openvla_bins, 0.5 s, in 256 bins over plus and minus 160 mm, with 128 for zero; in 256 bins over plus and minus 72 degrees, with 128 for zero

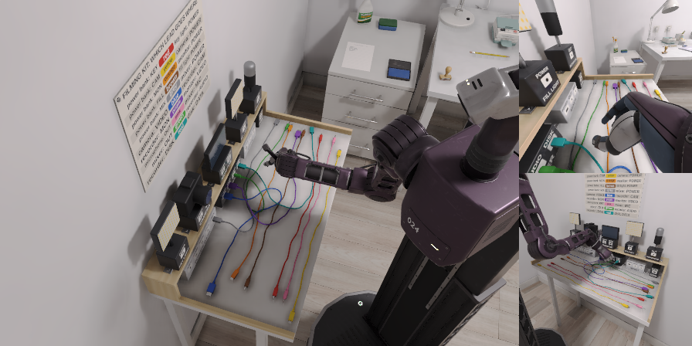R 33 -40 1512, -57 25 78, 58 -55 61, 12, tips 13 22 104, 13 57 105, 6 36 62, -9 35 54, -19 33 48. Base. Camera 2048, 0 -62 -78

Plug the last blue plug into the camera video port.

137 129 125 128 128 128 38 128 128 128 128 128 128 128 128 128 128 127 129 128 128 130 128 128 128
